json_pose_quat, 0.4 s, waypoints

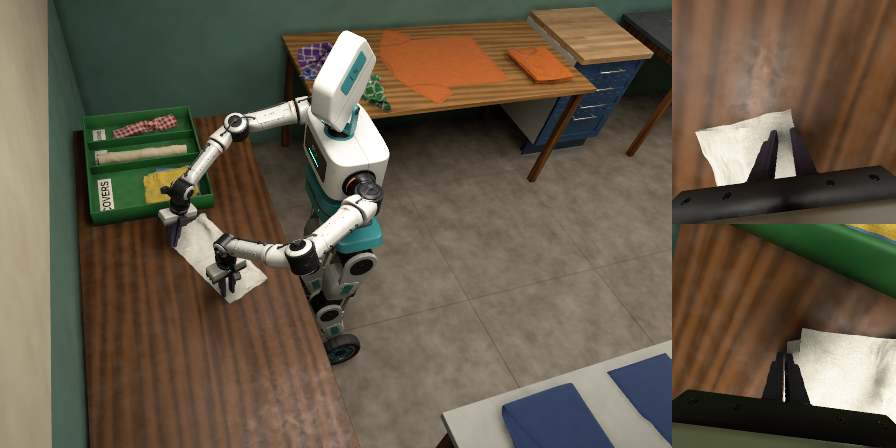R 645 -61 16, 24 9 -97, -91 -32 -25, 5. L 497 197 14, 0 0 -100, 94 33 0, 22. Base. Camera 687 1254 1606, -31 -59 -74, -93 34 12
{"right": {"position": [0.645, -0.061, 0.016], "rotation": [0.106, -0.809, 0.574, -0.073], "gripper": 0.005}, "left": {"position": [0.497, 0.197, 0.014], "rotation": [0.002, 0.578, 0.816, -0.001], "gripper": 0.022}, "base": [0.000, 0.000, 0.000]}

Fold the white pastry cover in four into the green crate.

{"right": {"position": [0.645, -0.061, 0.013], "rotation": [0.105, -0.809, 0.573, -0.073], "gripper": 0.007}, "left": {"position": [0.496, 0.200, 0.012]}}
